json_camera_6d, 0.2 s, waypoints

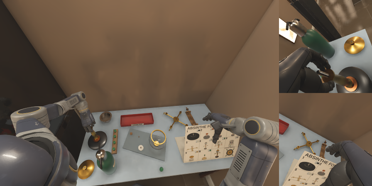R 352 181 516, 0 73 68, 11 -67 73, 96, tips 15 -12 123, 21 106 124, 4 106 125, -13 107 122, -28 104 102. L -358 251 741, 1 73 68, -48 -60 64, 27, tips 17 -25 124, 24 -67 126, 6 -67 125, -10 -42 56, -22 -42 51. Base. Head 18 43. Camera 907, 0 -73 -68
{"right": {"position": [0.352, 0.181, 0.516], "rotation": [-0.994, -0.073, 0.080, 0.108, -0.675, 0.730], "gripper": 0.096, "thumb": [0.015, -0.012, 0.123], "index": [0.021, 0.106, 0.124], "middle": [0.004, 0.106, 0.125], "ring": [-0.013, 0.107, 0.122], "little": [-0.028, 0.104, 0.102]}, "left": {"position": [-0.358, 0.251, 0.741], "rotation": [-0.877, 0.334, -0.345, -0.480, -0.596, 0.643], "gripper": 0.027, "thumb": [0.017, -0.025, 0.124], "index": [0.024, -0.067, 0.126], "middle": [0.006, -0.067, 0.125], "ring": [-0.010, -0.042, 0.056], "little": [-0.022, -0.042, 0.051]}, "base": [0.000, 0.000, 0.000], "head": [0.308, 0.746]}

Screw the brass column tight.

{"right": {"position": [0.353, 0.181, 0.516], "rotation": [-0.994, -0.073, 0.079, 0.108, -0.675, 0.730], "gripper": 0.096, "thumb": [0.015, -0.012, 0.123], "index": [0.021, 0.106, 0.124], "middle": [0.004, 0.106, 0.125], "ring": [-0.013, 0.107, 0.122], "little": [-0.028, 0.104, 0.102]}, "left": {"position": [-0.358, 0.251, 0.741], "rotation": [-0.947, 0.220, -0.233, -0.321, -0.645, 0.693], "gripper": 0.013, "thumb": [0.019, -0.059, 0.111], "index": [0.021, -0.048, 0.119], "middle": [0.006, -0.050, 0.118], "ring": [-0.011, -0.042, 0.057], "little": [-0.021, -0.041, 0.052]}, "base": [0.000, 0.000, 0.000], "head": [0.308, 0.746]}
